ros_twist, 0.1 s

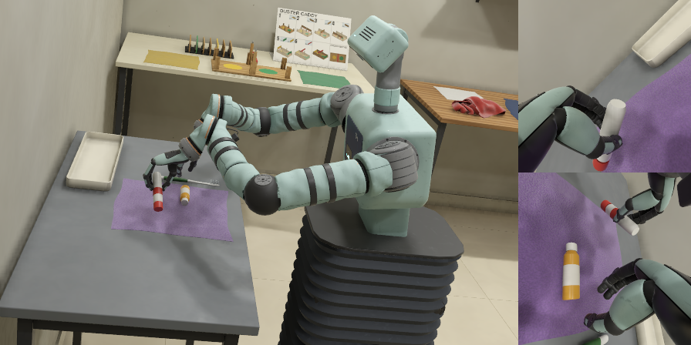R 538 -119 66, 9 -22 -97, 72 69 -9, 32, tips 12 17 104, 18 61 105, 4 61 105. L 606 35 81, 13 6 -99, -97 -20 -14, 17, tips 13 -25 104, 18 -54 105, 4 -55 105. Base. Camera 583 1605 811, -13 -91 -38, -98 8 16

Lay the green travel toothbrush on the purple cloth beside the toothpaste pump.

right_twist: {linear: {x: 0.006, y: -0.066, z: 0.002}, angular: {x: 0.16, y: 0.15, z: 0.68}}
right_gripper: {position: 0.031}
right_thumb: {thumb_x: 0.000, thumb_y: 0.000, thumb_z: 0.000}
right_index: {index_x: 0.000, index_y: 0.000, index_z: 0.000}
right_middle: {middle_x: 0.000, middle_y: 0.000, middle_z: 0.000}
left_twist: {linear: {x: -0.106, y: -0.011, z: -0.044}, angular: {x: 0.61, y: 0.24, z: -0.18}}
left_gripper: {position: 0.002}
left_thumb: {thumb_x: 0.000, thumb_y: 0.000, thumb_z: 0.000}
left_index: {index_x: 0.000, index_y: 0.000, index_z: 0.000}
left_middle: {middle_x: 0.000, middle_y: 0.000, middle_z: 0.000}
cmd_vel: {linear: {x: 0.000, y: 0.000}, angular: {z: 0.00}}
